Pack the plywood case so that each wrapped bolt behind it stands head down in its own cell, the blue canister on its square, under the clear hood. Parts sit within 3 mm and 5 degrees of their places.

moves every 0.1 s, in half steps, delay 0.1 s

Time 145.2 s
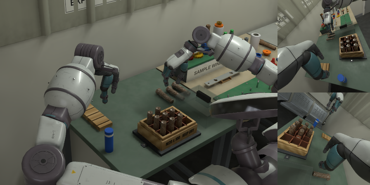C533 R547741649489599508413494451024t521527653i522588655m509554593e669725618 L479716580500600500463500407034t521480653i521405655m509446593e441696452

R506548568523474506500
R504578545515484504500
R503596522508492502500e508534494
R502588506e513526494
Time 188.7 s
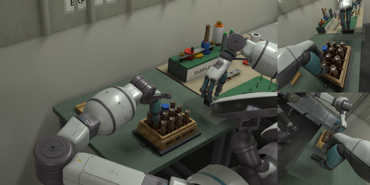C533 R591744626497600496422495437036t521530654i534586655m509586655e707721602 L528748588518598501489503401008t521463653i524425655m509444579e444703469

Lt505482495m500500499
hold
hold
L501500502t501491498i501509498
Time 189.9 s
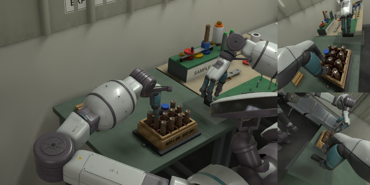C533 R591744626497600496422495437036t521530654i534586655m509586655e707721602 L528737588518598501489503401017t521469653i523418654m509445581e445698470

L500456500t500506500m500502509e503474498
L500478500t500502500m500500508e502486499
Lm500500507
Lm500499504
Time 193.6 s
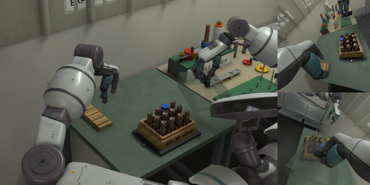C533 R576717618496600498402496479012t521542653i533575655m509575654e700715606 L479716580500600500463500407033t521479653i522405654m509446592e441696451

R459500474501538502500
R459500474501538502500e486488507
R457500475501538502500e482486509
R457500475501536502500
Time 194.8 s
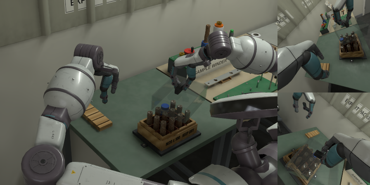C533 R549719603496600503419494558012t521542653i533575655m509575654e675707616 L479716580500600500463500407033t521479653i522405654m509446592e441696451

R459500474500534500500
R467498479502528499500
R476498485502522499500 L500498500
R487498492500512500500
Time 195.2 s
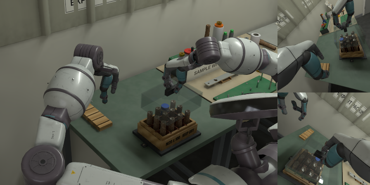C533 R542719599497600505434494575012t521542653i533575655m509575654e661703619 L478716580500600500463500407033t521479653i522405654m509446592e441696452

R498498497500504500500
hold
R500496500
R498500497
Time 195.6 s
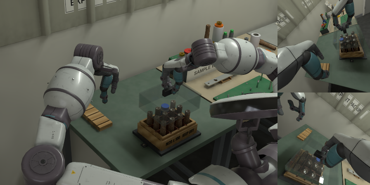C533 R541719598497600505437494577012t521542653i533575655m509575654e660703620 L479716580500600500463500407033t521479653i522405654m509446592e441696452

R498522487506498498500
R500546478512498499500
R501554476513496498500e497514502
R500548478512498499500e497510502
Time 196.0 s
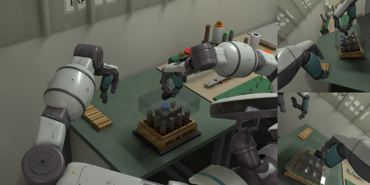C533 R540726595497599510436491576012t521542653i533575655m509575654e659706620 L479716580500600500463500407033t521479653i522405654m509446592e441696452

R500542486507498500500
R499538496
R501522509
R503508515t502528489
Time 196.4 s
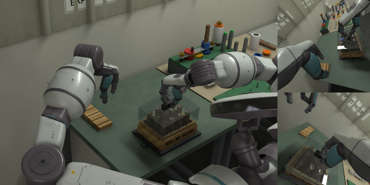C533 R540734594497599514435487575012t521542653i533575655m509575654e659709620 L479716580500600500463500407033t521479653i522405654m509446592e441696451

R502506518493500500500
R502512518487500502500
R503514515485500503500
R503512512489500502500
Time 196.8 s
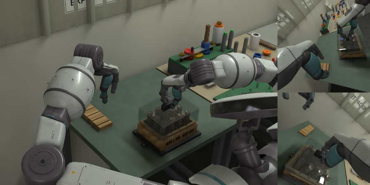C533 R541737597497600508435492576012t521542653i533575655m509575654e663712620 L479716580500600500463500407033t521479653i522405654m509446592e441696451

R501508504493500500500
R500504500
hold
hold
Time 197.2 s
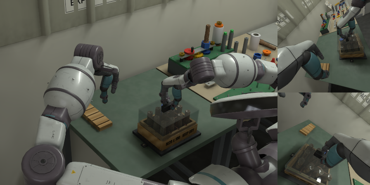C533 R541739598497600503435495576012t521542653i533575655m509575654e664713619 L479716580500600500463500407033t521479653i522405654m509446592e441696451

R500498500
hold
R500500500t501521492i499488496m500490496
Rt500507498i500496499m500497499
R500498500t500499500i500501500m500501500
hold
R500494500498500501500i499501500m500501500
R500470500t500500499
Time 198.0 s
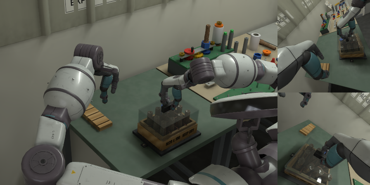C533 R541739598497600503435495576017t521540653i533576655m509576655e664713619 L479716580500600500463500407033t521479653i522405654m509446592e441696451

R503444501500500500500t500498500i500503500m500503500e497468499
R518424505t500493500i500506500m500506500
R534418511t500490500i501509500m500509500
R551420519t500489500i501510500m500511500
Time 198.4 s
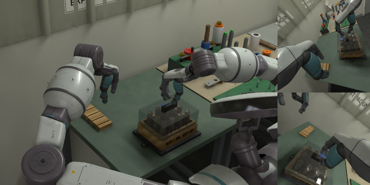C533 R543727598496600503435495576026t521535653i533581655m509581655e666706619 L478716580500600500463500407033t521479653i522405654m509446592e441696451

R559430523t500490500i501510500m500511500
R552446521t500493500i500507500
R539462515
R520480508
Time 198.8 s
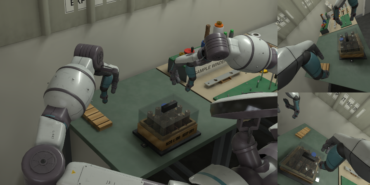C533 R554713603496600503435495576049t521524653i534592655m509593655e676703616 L479716580500600500463500407033t521479653i522405654m509446592e441696451

hold
hold
hold
hold
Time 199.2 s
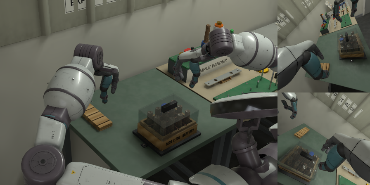C533 R555712603496600503435495576050t521523653i533593655m509593655e676703616 L479716580500600500463500407033t521479653i522405654m509446592e441696451

hold
hold
hold
hold
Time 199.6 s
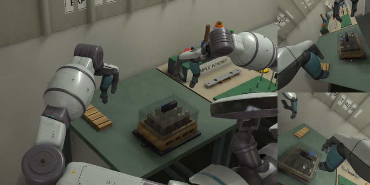C533 R556712603496600503435495576050t521523653i533593655m509593655e676703616 L479716580500600500463500407033t521479653i522405654m509446592e441696451

hold
hold
hold
hold
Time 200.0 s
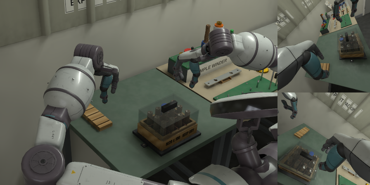C533 R555712603496600503435495576050t521523653i533593655m509593655e676703616 L479716580500600500463500407033t521479653i522405654m509446592e441696451

done
